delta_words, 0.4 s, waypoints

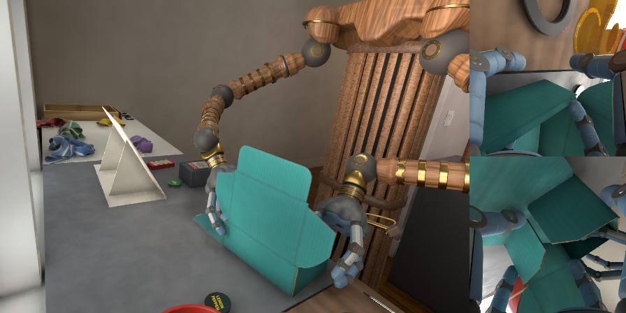R 71 408 701, 49 69 -53, 47 -72 -51, 93, tips 0 -52 179, 96 3 179, 0 60 179, -80 -1 179. L 245 396 509, -42 70 -58, 26 -52 -81, 85, tips 0 53 179, 53 0 179, -1 -52 178, -56 3 179. Base. Camera 1323, 3 29 96, 99 -11 0

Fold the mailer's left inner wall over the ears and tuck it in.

R left 1 down 1 away 1 tipaway 0 open 9t500491500i496499500m500500500r496500500 L right 3 down 6 near 3 tipright 2 close 14i500500500m507504499r514489498 B500500500
